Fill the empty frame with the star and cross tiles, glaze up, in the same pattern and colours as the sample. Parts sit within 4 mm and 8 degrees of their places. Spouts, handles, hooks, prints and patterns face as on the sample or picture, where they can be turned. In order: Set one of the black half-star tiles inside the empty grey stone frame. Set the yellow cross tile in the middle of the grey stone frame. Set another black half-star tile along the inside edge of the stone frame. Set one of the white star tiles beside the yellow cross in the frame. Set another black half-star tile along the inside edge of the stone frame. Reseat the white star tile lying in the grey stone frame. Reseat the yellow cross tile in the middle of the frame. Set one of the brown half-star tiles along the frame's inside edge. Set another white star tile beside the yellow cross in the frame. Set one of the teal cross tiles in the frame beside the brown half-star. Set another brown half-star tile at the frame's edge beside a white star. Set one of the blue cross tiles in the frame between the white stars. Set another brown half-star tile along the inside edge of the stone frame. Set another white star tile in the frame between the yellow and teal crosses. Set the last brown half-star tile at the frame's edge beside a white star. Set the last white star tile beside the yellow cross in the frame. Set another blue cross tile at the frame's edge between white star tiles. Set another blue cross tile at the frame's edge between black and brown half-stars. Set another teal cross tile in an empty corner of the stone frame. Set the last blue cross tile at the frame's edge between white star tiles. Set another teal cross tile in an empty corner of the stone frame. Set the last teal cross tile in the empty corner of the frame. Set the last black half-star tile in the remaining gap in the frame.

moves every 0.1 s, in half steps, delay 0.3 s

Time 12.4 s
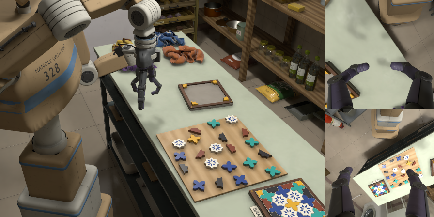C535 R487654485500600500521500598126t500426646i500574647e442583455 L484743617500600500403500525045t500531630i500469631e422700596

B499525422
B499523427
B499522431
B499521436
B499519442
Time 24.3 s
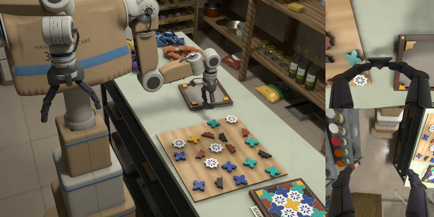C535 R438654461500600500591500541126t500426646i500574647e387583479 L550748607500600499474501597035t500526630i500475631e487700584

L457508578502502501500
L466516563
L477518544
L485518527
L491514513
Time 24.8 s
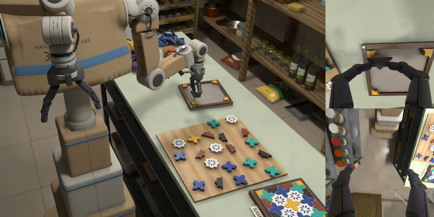C535 R438654461500600500591500541126t500426646i500574647e387583479 L538749630500600499477501597035t500526630i500475631e488700586

L495508504
L496504501
L498502501
hold
hold
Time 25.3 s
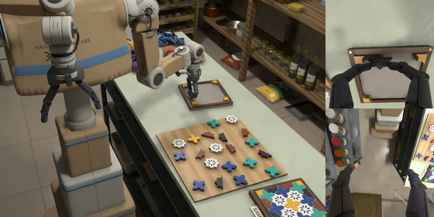C535 R438654461500600500591500541126t500426646i500574647e387583479 L536754635500600500477500597035t500526630i500475631e488700588

hold
L497498497
L496500495
L497502497
L498504499
L498508501
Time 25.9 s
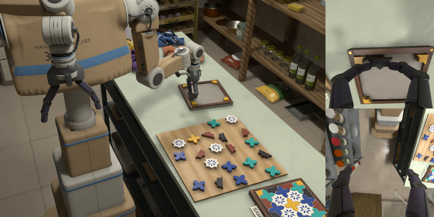C535 R438654461500600500591500541126t500426646i500574647e387583479 L536754635500600500477500597035t500526630i500475631e487700588

L498510501
L498508501
L498506501
hold
hold
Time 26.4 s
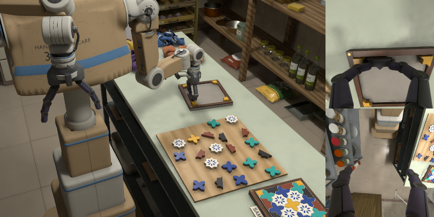C535 R438654461500600500591500541126t500426646i500574647e387583479 L536757634500600500477500597035t500526630i500475631e487700588

Lt500495498i500507497
L498500501t500498499i500503499
Lt500501500i500499500
Lt500503500i500497500
L496496501t500505500i500495500
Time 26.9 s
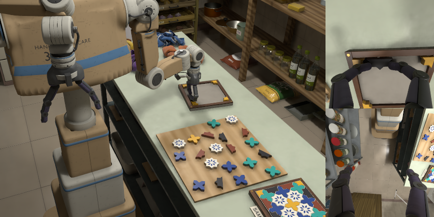C535 R438654461500600500591500541126t500426646i500574647e387583479 L536758634500600500477500597035t500526630i500475631e486700588

L496492501t500504500
L498482501t500502500
L501472496499502498500
L509468479499506498500t500499500
L518470460500512500500t500497500i500503500
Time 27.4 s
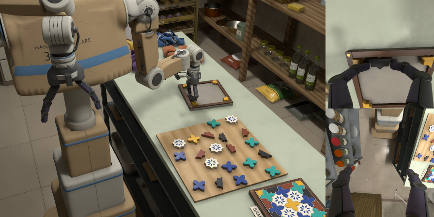C535 R438654461500600500591500541126t500426646i500574647e387583480 L535757634500600500477500597044t500531630i500471631e486700588

L527478434500518500500i500501500
L534486414500522500500t500496499i500504499
L534492405500524500500t500499500i500501500
L529496403498526501500t500498499i500504499
L521498403498526499500t500501500i500500501
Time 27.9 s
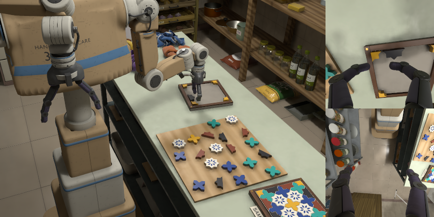C535 R438654461500600500591500541126t500426646i500574647e387583479 L541751623500600501487500599040t500528630i500472631e486700585

L510498402498526499500
L499498405498526499500i500499500
L489498408498526501500
L478498406498526501500
L470498407498526499500
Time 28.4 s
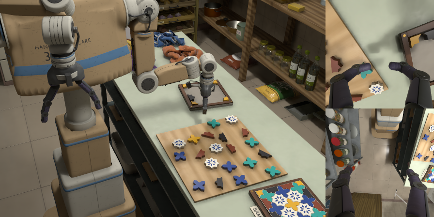C535 R438654461500600500591500541126t500426646i500574647e387583480 L547750596500600501512499599038t500528630i500473631e482700581

L462500407498526499500
L454506409498526501500
L458514424498520501500
L464520439498516501500
L474522459498512501500
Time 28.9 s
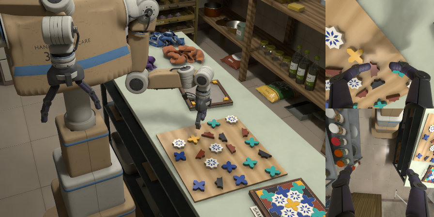C535 R438654461500600500591500541126t500426646i500574647e387583480 L540751570500600501536499593038t500528630i500473630e474700580

L485518477498508501500
L492514492
L497510497
L498504501
L499500502
